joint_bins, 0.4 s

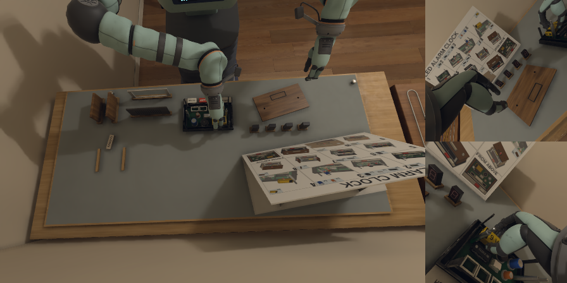R joints 123 32 -99 97 90 -81 126, 563 48 49, 0 3 -100, 100 -3 0, 20, tips 12 24 104, 17 56 105, 3 57 105. L joints 96 114 -71 135 101 -66 66, 466 324 135, 0 -1 -100, -100 9 0, 9, tips 13 -24 104, 13 -54 105, 5 -36 62. Torso joints 125. Base. Camera 813 46 682, -27 -3 -96, 5 100 -5

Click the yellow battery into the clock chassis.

127 128 128 130 124 129 130 17 128 128 128 128 128 128 128 128 128 128 128 128 128 128 128 128 28 128 128 128 128 128 128 128 128 128 128 128 128 128
